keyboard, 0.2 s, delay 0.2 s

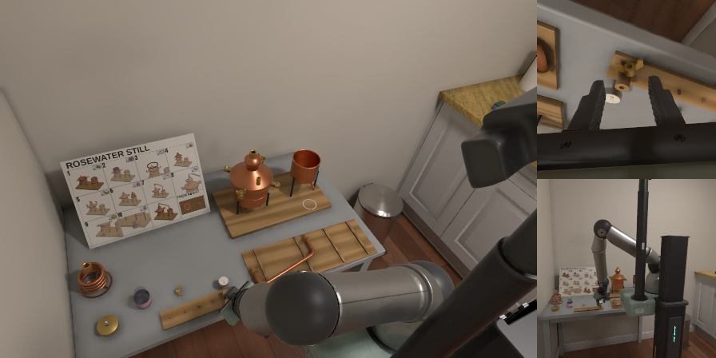R -20 973 474, -24 85 46, -66 21 -72, 44. Base. Camera 1038, 6 70 71, 100 -9 0

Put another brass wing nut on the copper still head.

> a3 f19 w6
